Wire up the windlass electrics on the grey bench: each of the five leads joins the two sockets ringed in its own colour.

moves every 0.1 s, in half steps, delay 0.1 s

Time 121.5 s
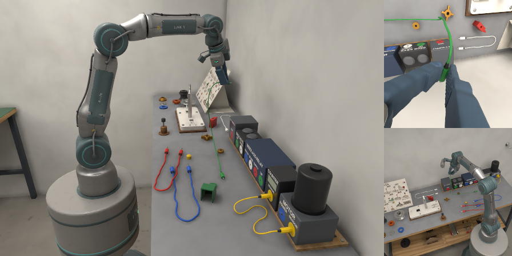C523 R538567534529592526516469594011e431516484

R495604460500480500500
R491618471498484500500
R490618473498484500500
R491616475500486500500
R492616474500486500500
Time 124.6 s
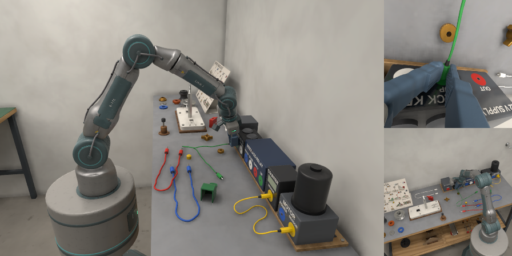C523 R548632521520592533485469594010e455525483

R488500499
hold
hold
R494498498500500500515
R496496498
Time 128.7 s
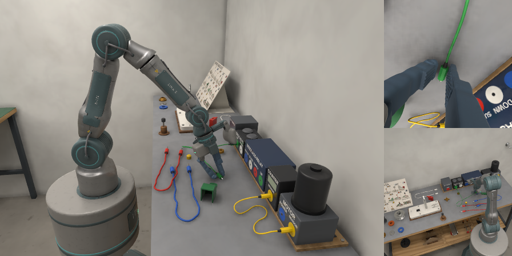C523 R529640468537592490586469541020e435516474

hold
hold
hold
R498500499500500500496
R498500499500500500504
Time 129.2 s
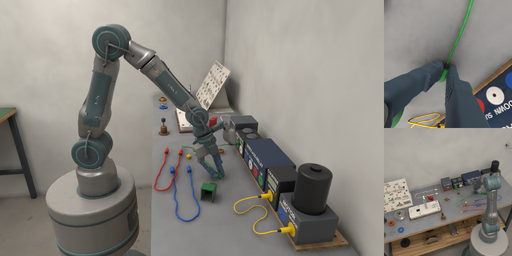C523 R529641468537592491586469541011e436516474

hold
hold
hold
hold
R499482502
R498462506
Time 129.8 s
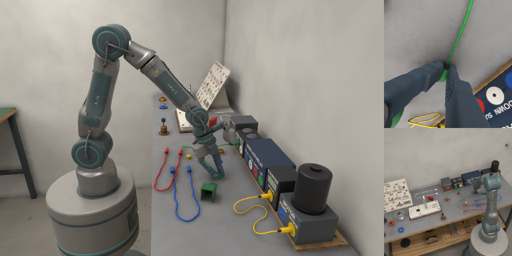C523 R529641468537592491586469541011e436516474

R497436518500496500500
R498418533500490500500
R500408556500482500500
R500404572500478500500
R500406580500476500500
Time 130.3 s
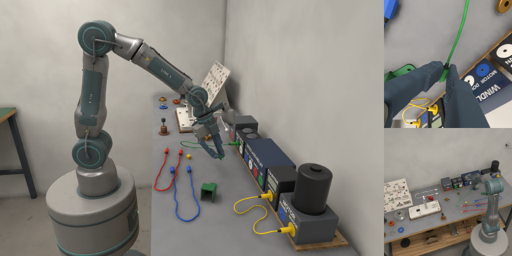C523 R529621477538592494582470549011e424514475

R500408583503474499500
R501410586503472499500
R502408585502470501500
R511406577502464501500
R520400560503458500500
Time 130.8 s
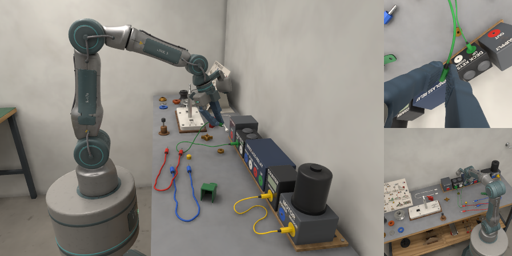C523 R530596500538592503566470568011e416512476

R539404520503450500500
R555416478503446500500
R563442437503448500500
R559468410500454500500
R549500396499458498500
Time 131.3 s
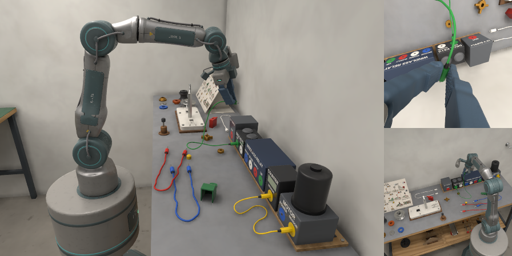C523 R542575497532592522528469591011e425514476

R536530394499464498500
R518560400500470500500
R504578409500476500500
R493588422498482500500
R487594429498488500500
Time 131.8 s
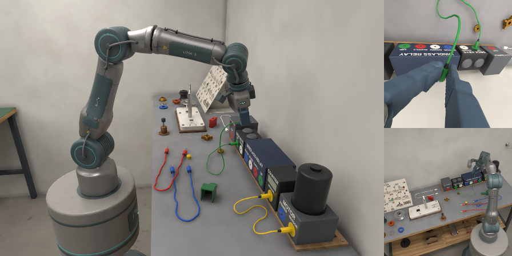C523 R549589471524592531500468595011e440518468

R485598433498490500500
R487600435498488500500
R490600438498488500500
R496596446500490500500
R507584458500494500500
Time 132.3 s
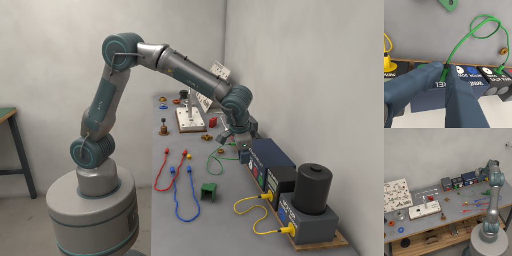C523 R547617453521592533489468594011e448522460

R515570473498496500500
R519548487
R516530499
R510512503
hold
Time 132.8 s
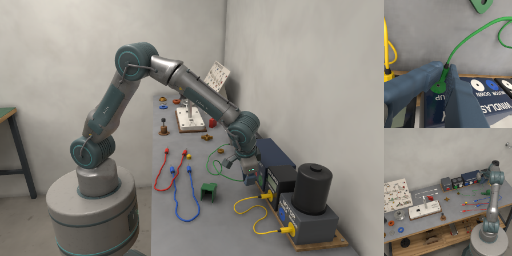C523 R551632447519592533487469594011e458529454

hold
hold
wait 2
R498498504
hold
hold
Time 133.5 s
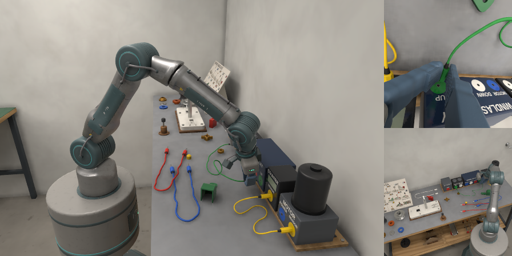C523 R551632447520592533487469594011e459529454

hold
R502498500500496496500
R508498498500494494500
R512498501
R514498503
R514496503
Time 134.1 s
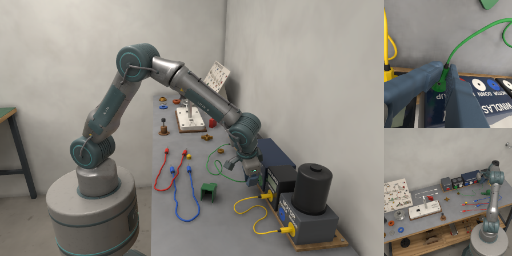C523 R553632447521592534484469594011e460530454

R514496503
R516496503
R520498504
R524498504
R528498506
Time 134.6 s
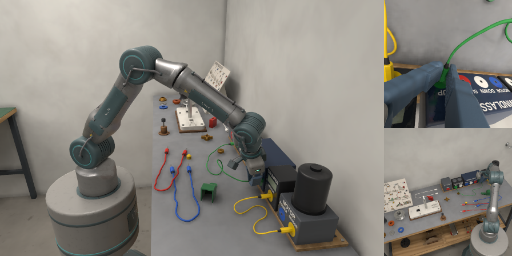C523 R556632448520592534484469594011e462532453

hold
hold
R508498503
R500498502
R494498502
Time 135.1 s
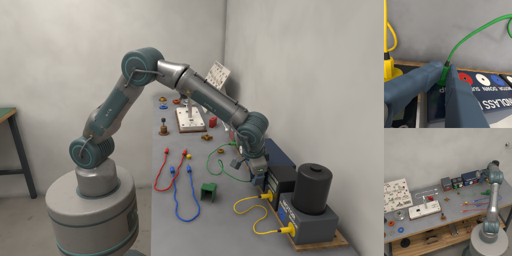C523 R557632448520592534484469594011e464533453

R488500503
hold
R488498503
hold
hold
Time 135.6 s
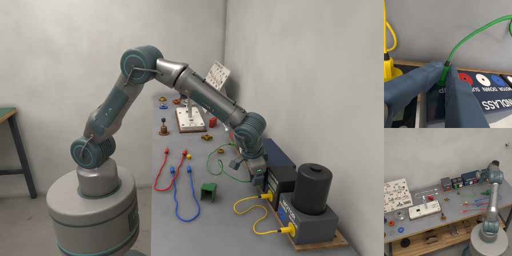C523 R557632448522592534484469594011e462531454

R494498502500500502514
R496494502
R486480501
R476462500
R466442499500498500500
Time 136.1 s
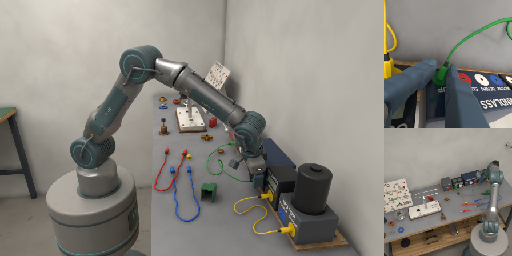C523 R556631448521592534484469594025e461530454

R456426503500492500500
R441428515500474500500
R430442531500454502509
R429464539500444502500
R431480541499442502500
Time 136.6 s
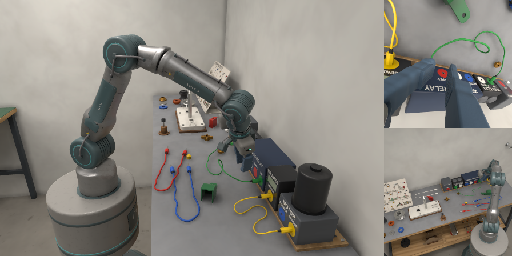C523 R543614450515592537467469589025e449523457

R429490543499442502500
R430496543499440502500
R432502541499440502500
R432506539499442502500
R431510540499442501500
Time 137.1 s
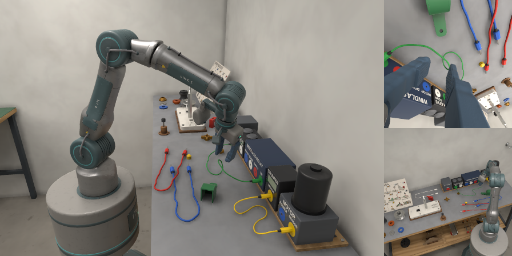C523 R524612461494592538425471559034e443520462

R432514539498442501500
R433522537499442503500
R437526535499446503500
R447526530498454501500
R454522524498462500500
